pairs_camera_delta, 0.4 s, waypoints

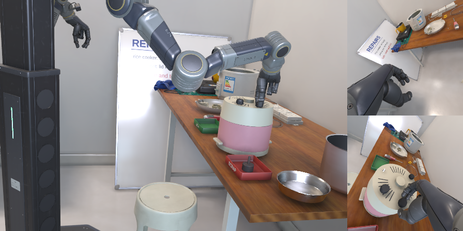R 309 -48 1163, -9 96 27, 23 -25 94, 32, tips 15 24 124, 24 70 125, 6 71 125, -10 40 65, -21 39 59. L -440 -336 1544, -9 96 28, -60 17 -78, 23, tips 15 -28 124, 24 -66 126, 7 -66 125, -10 -40 66, -22 -39 60. Base. Camera 460, 9 -96 -28

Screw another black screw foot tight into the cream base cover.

R: position x=+1 y=+1 z=+1 rotation rx=+3.6 ry=-41.0 rz=-11.7 grip=+1 thumb thumb_x=-1 thumb_y=+0 thumb_z=+0 index index_x=+0 index_y=+0 index_z=+0 middle middle_x=+0 middle_y=+0 middle_z=+0 ring ring_x=+0 ring_y=+0 ring_z=+1 little little_x=+0 little_y=+0 little_z=+0 | L: position x=+0 y=+0 z=+0 grip=+1 thumb thumb_x=+0 thumb_y=+0 thumb_z=+0 index index_x=+0 index_y=+0 index_z=+0 middle middle_x=+0 middle_y=+0 middle_z=+0 ring ring_x=+0 ring_y=+0 ring_z=+0 little little_x=+0 little_y=+0 little_z=+0 | base forward=+0 left=+0 turn_left=+0.0
